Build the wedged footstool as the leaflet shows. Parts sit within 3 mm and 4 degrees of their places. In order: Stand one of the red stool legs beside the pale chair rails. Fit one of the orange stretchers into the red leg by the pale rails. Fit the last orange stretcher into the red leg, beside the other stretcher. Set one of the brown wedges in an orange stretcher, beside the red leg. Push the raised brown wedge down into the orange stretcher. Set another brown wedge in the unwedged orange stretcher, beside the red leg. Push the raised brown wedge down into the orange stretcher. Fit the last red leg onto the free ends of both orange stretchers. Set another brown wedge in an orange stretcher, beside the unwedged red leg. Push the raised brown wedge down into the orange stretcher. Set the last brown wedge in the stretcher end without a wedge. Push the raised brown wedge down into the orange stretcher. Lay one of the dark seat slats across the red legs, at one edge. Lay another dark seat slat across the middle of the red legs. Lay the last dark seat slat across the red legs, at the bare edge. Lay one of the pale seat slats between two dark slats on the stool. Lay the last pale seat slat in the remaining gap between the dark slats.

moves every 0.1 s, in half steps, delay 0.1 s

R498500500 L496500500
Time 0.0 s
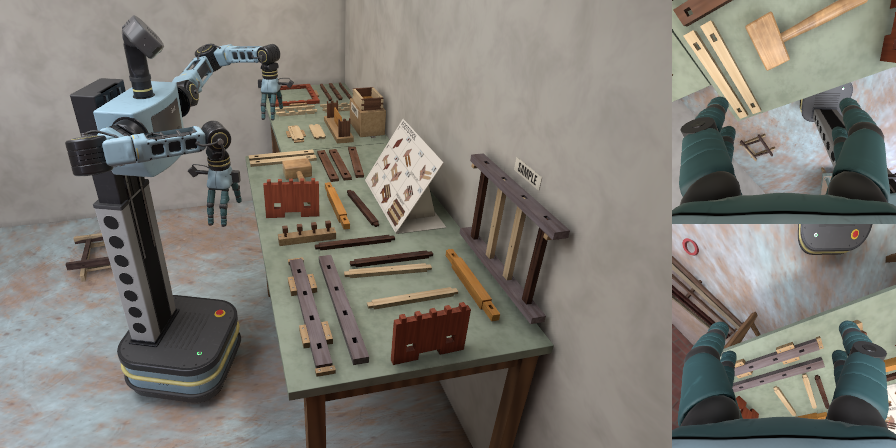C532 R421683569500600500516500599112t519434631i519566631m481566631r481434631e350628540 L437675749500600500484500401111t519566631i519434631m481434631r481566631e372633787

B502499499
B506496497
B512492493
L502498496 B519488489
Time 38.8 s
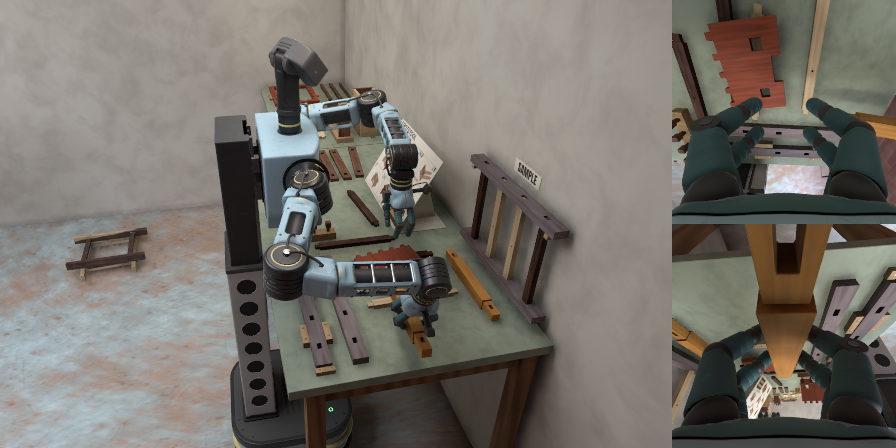C532 R544713488491590543401498484023t518481630i519520630m481520630r481481630e470656462 L543696564500600500526500403044t519530631i519470631m481469631r481531630e528634638

Rt500524490m500458471 B481504454
B475505441
B472506433
B471507428
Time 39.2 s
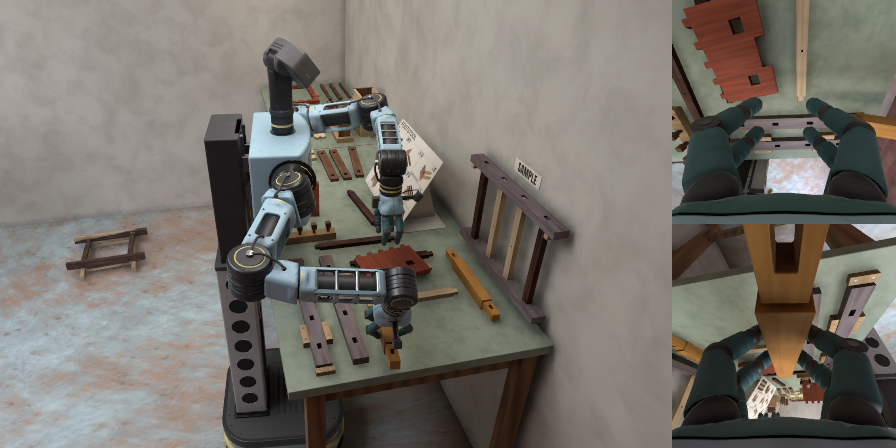C532 R520713477497590544400498498023t518481630i519520630m481520630r481481630e440656462 L531696551500600500512500401044t519530631i519470631m481469631r481531630e526634626

B471507428
B472507432
B476506440
B481504452
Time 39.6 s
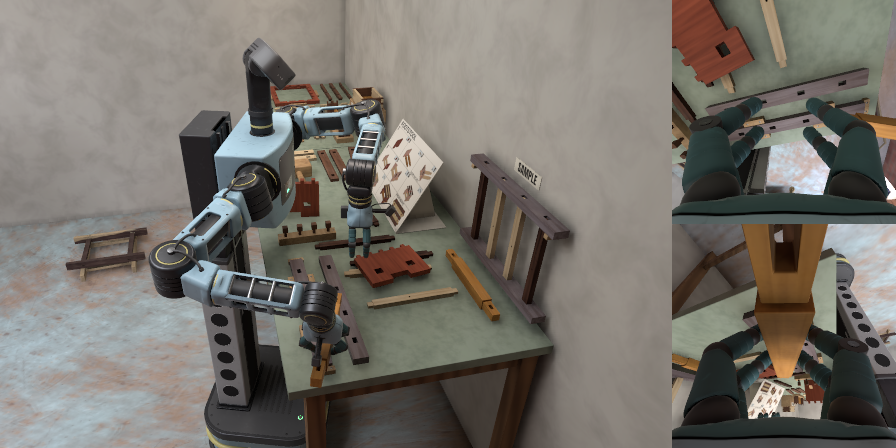C532 R485713467506590544402498519023t518481630i519520630m481520630r481481630e405656468 L510696538500600500492500400044t519530631i519470631m481469631r481531630e521634613

B486502466
B493501483
hold
hold
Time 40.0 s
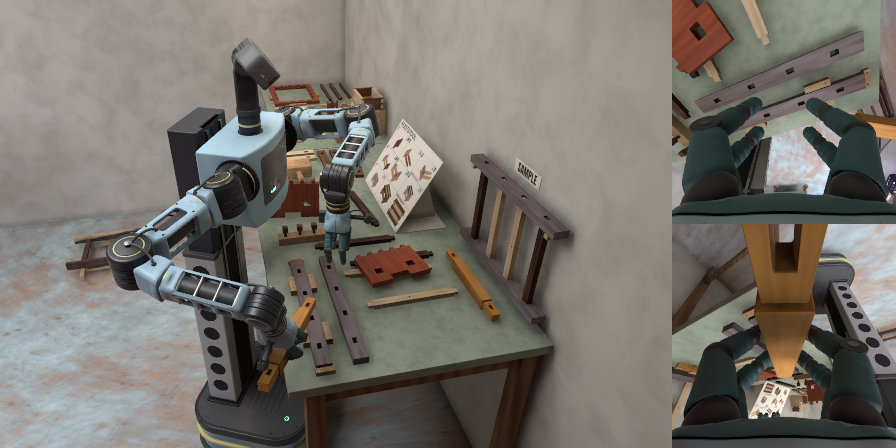C532 R469713465510590543404498527023t518481630i519520630m481520630r481481630e394656471 L500695534501600500483500401044t519530631i519470631m481469631r481531630e519634608

hold
L496498502
R494496502
hold
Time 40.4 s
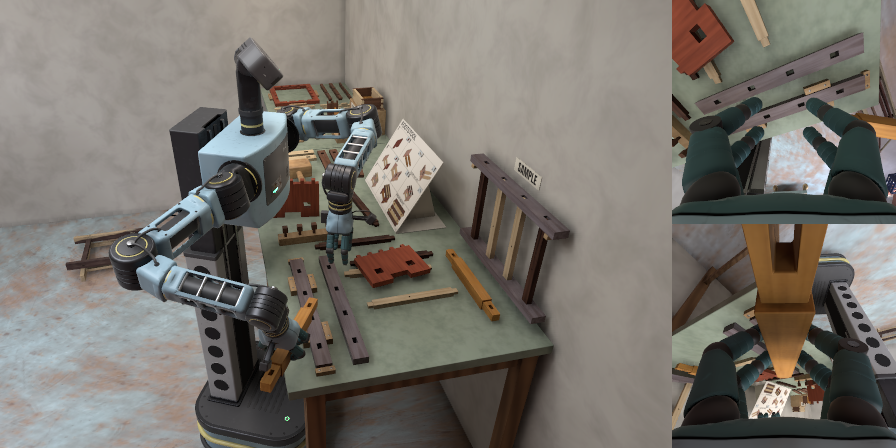C532 R471713465510590543404498527023t518481630i519520630m481520630r481481630e394656471 L502696534500600500483500401044t519530631i519470631m481469631r481531630e519634608

hold
hold
L515506513497506492500t500509500i500491500m500492500r500509500
L532512526495514484500t500521500i500479500m500480500r500521500
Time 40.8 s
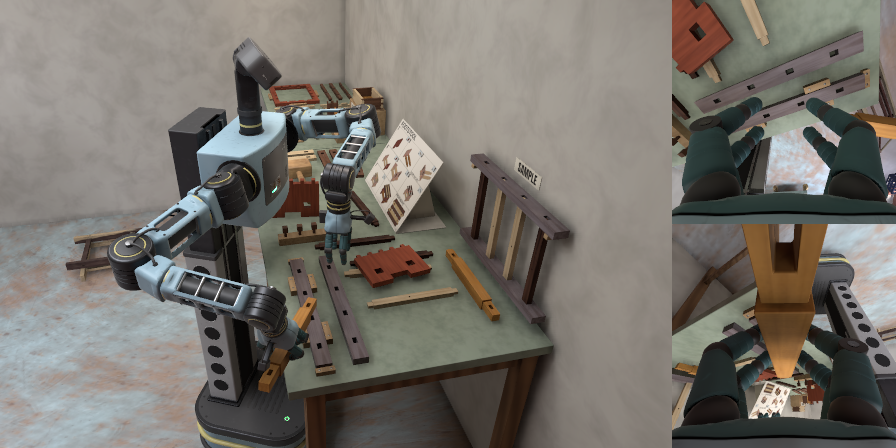C532 R471713465510590543404498527023t518481630i519520630m481520630r481481630e395656471 L501696534500600500483500401045t519531631i519469631m481469631r481531630e519634608

L557524546490526473500t500527500i500472500m500473500r500528500
L579534563487536463500t500520500m500478500r500522500
L596542579483544455500r500512500
L603548591480548449500
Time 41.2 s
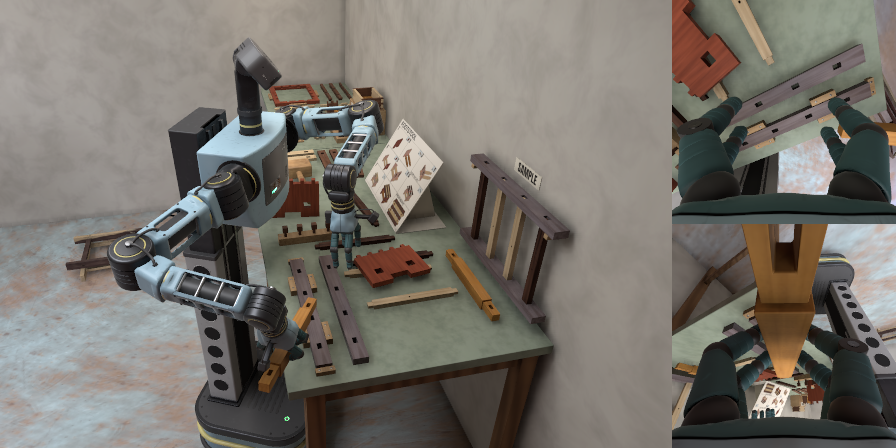C532 R470713465510590543404498527023t518481630i519520630m481520630r481481630e394656471 L511700540514599494470498405099t519558631i519443631m481443631r481557631e523632619

L599552603476552448500t500501500
L592554614472554446500
L577554627468554448500
L564554636465554452500
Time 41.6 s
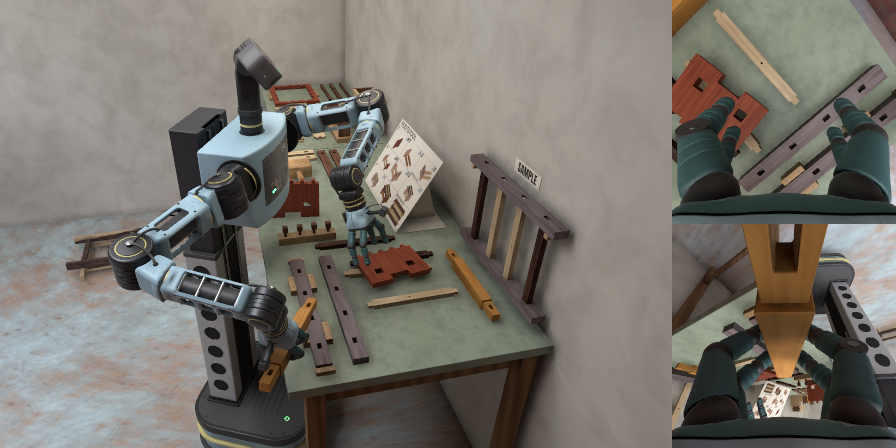C532 R471713465510590543404498527023t518481630i519520630m481520630r481481630e394656471 L528708555537589474445499417103t519560631i519441631m481440631r481560631e528632642

L544552639461554459500
Re504500498 L525550635459552463500e425618748
L508540618462544471500e380662739
L505534602470534476500e354666701
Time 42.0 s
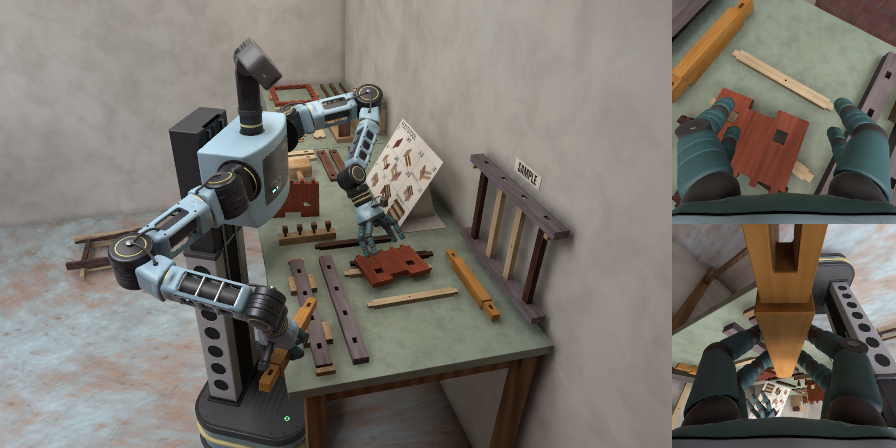C532 R471713465510590543404498527023t518481630i519520630m481520630r481481630e395656471 L535715574542572445423497436103t519560631i519440631m481440631r481560631e520647678

L511528593476524478500e346628651
L514528589482520479500e359576610
L514530589481520481500e375534583
L511538597477524480500e388508566
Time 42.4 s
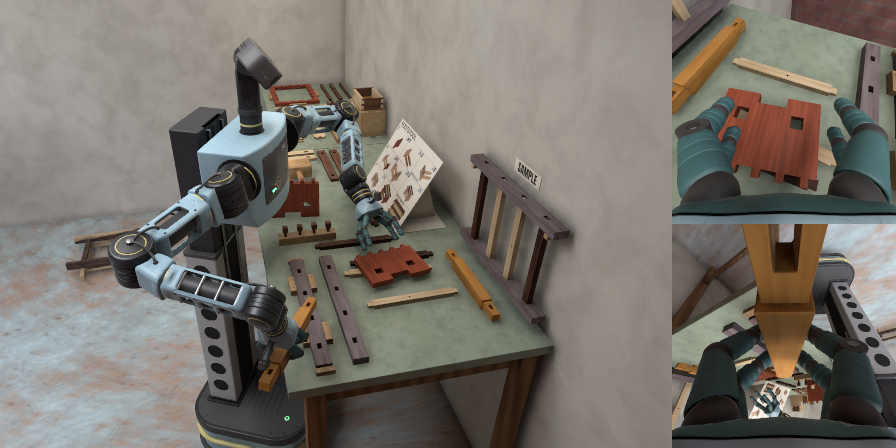C532 R470713465510590543404498527023t518481630i519520630m481520630r481481630e395656471 L535719587539559429414497449103t519560631i519440631m481440631r481560631e498664699

L509546602475526482500
L504550582479522485500
L502546554485514489500
L500532526
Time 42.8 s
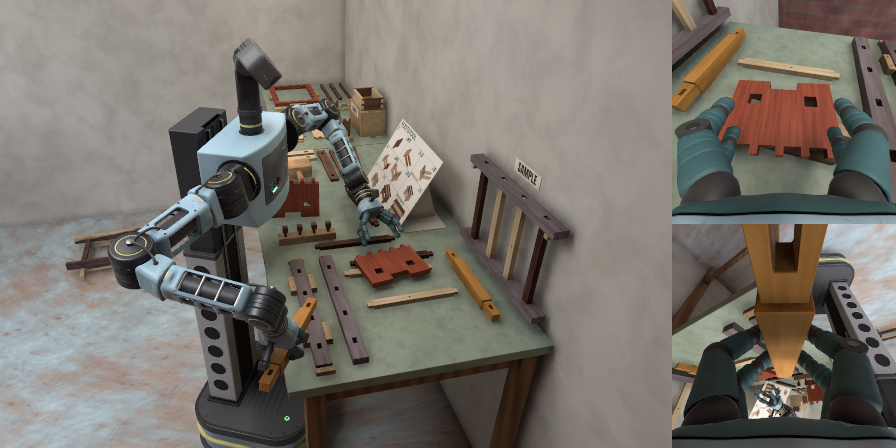C532 R471713465510590543404498527023t518481630i519520630m481520630r481481630e395656471 L536726600534547418408499461103t519560631i519440631m481440631r481560631e487663705

hold
hold
L500500502500500500500
hold
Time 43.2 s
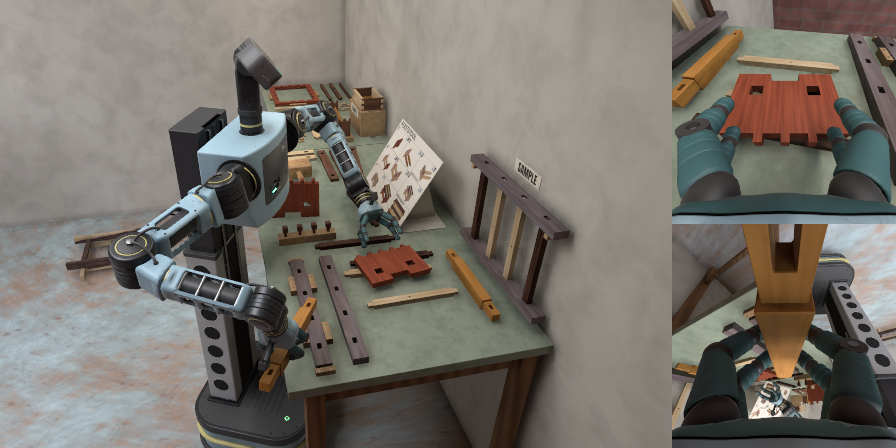C532 R471713465510590543404498527023t518481630i519520630m481520630r481481630e395656471 L536729602534544417407500463103t519560631i519440631m481440631r481560631e486665705

hold
L498500502
hold
L498502502
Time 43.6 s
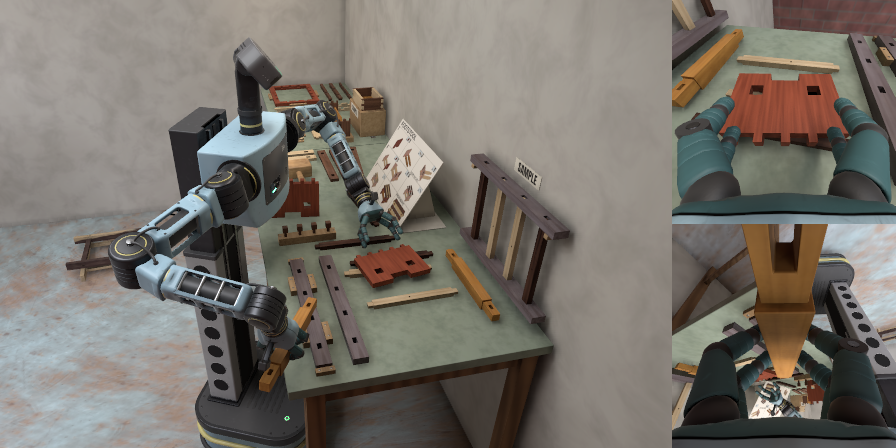C532 R471713465510590543404498527023t518481630i519520630m481520630r481481630e395656471 L537729602533544417407500463103t519560631i519440631m481440631r481560631e486665705

L498512502
L498524500
L498534500
L498540500
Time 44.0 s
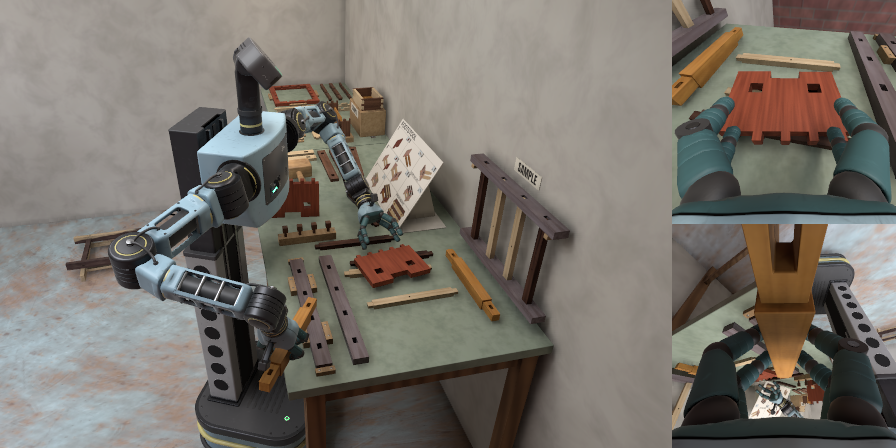C532 R471713465510590543404498527023t518481630i519520630m481520630r481481630e395656471 L537733602533544417407500463103t519560631i519440631m481440631r481560631e486667704

L498538500e505524490
L498534502e503520492
Le504512494
L498512502
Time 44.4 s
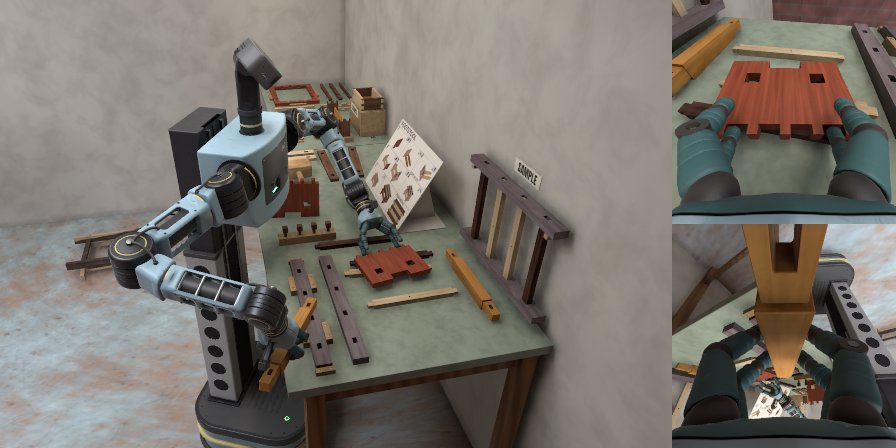C532 R471713465510590543404498527023t518481630i519520630m481520630r481481630e395656471 L537737602533544417407500463103t519560631i519440631m481440631r481560631e487670703

hold
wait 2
Lt500498500i500503500m500502500r500498500
Lt500490500i500506500m500511500r500490500
Lt500490500m500510500
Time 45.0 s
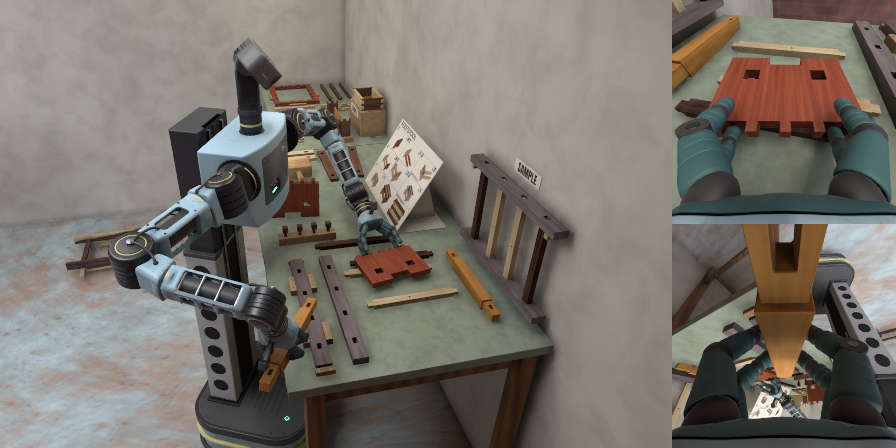C532 R471713465510590543404498527023t518481630i519520630m481520630r481481630e395656471 L536738602533544417407500463100t519559631i519442631m481441631r481559631e487671703

Lt500496500i500505500m500504500r500496500
Lt500498500i500505500m500499500r500502500
Lt500496500i500507501m500508501r500492501
Lt500487500i500520501m500522501r500478501
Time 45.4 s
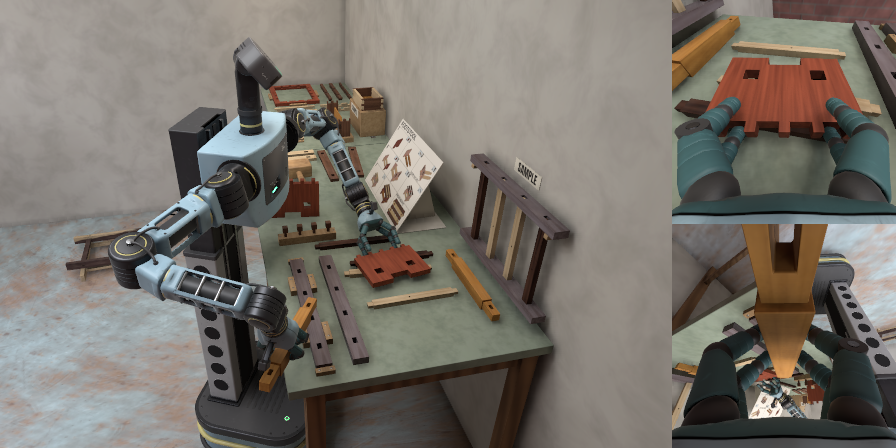C532 R471713465510590543404498527023t518481630i519520630m481520630r481481630e395656471 L537738602534544417407500463084t519550631i519449631m481447631r481554631e487671703

Lt500478499i500533498m500536498r500463498
Lt500504500i500495499m500503500r500497500
Lt500511500i500486499r500496500
hold
